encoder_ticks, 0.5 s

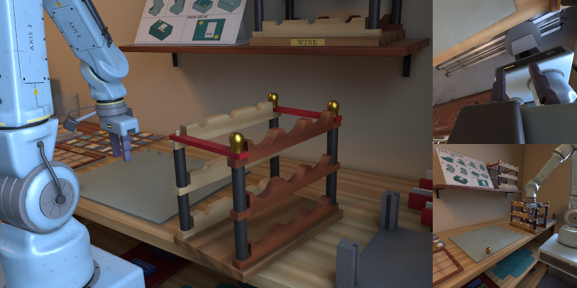R joints -7 1 15 142 -13 43 23, 314 96 197, 2 -1 -100, -20 -98 1, 37. Torso joints 586. Camera -258 -655 492, 74 60 -30, 61 -79 -6
1973,2054,2217,3663,1904,2536,2309,37,586

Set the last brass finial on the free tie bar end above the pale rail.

1806,2226,2264,3551,1824,2478,2628,37,586
